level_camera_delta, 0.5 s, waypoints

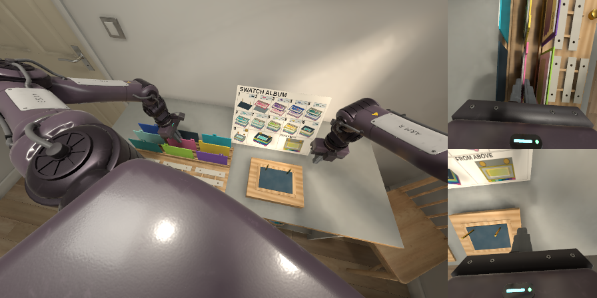R 384 600 313, 1 100 0, 98 0 -21, 0. L -217 649 455, 25 97 -6, -20 -1 -98, 5. Base. Head 39 58. Camera 753, 0 85 52, 100 0 0

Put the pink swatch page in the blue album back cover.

R500499499 L509377465548511486495 B500500500
